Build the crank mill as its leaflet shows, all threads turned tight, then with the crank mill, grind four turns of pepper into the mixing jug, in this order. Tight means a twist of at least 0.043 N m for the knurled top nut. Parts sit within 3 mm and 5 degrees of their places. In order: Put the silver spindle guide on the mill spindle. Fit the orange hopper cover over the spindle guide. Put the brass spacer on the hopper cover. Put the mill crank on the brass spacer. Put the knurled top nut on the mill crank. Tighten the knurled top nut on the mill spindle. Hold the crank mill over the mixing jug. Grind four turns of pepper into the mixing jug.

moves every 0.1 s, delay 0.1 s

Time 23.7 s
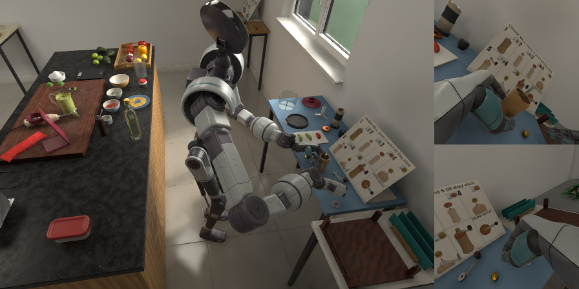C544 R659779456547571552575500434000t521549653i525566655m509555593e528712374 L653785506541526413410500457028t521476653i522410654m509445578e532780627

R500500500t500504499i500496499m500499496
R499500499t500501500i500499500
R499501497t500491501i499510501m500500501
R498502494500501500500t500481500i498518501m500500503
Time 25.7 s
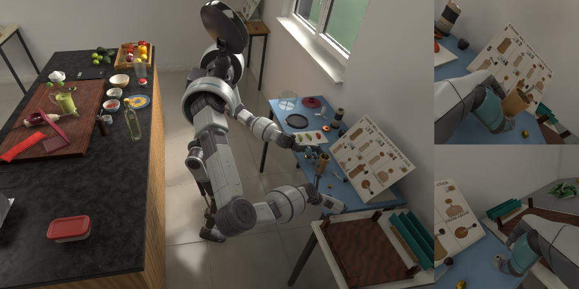C544 R653786436550571550571500429023t521527653i522588655m509554593e516709369 L653785506541526413410500457028t521476653i522410654m509445578e532780627

hold
R500501501
R503505503
R507510506
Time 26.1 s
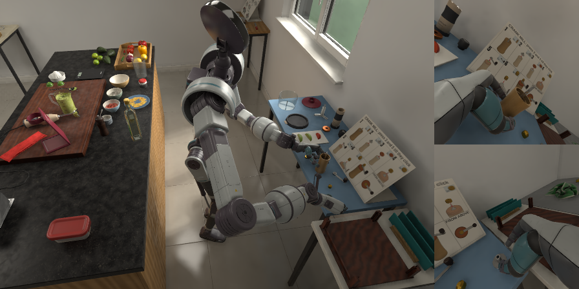C544 R653786436550571550571500429023t521527653i522588655m509554593e516709369 L653785505541526413410500457028t521476653i522410654m509445578e532780627

R510515509
R511517510
R510515510e513510508
R507511507
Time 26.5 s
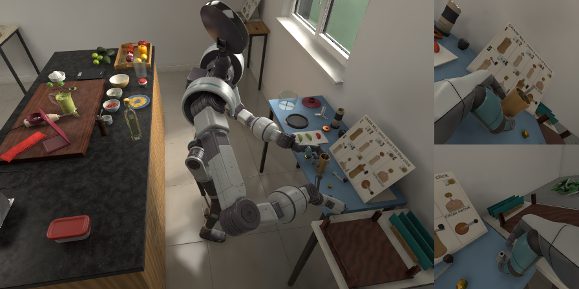C544 R657792440550571550571500429023t521527653i522588655m509554593e521714372 L653785505541526413410500457028t521476653i522410654m509445578e532781627

R504506504
R501505502
R501505502
hold
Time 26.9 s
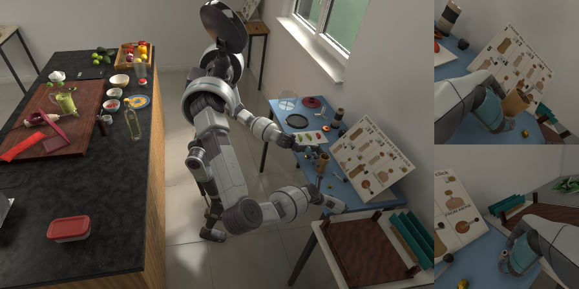C544 R659794441550571550571500429023t523528653i522588655m509554593e523716374 L653785505541526413410500457028t521476653i522410654m509445578e532780627

hold
R500502501
R499499500t497500499
R498498501
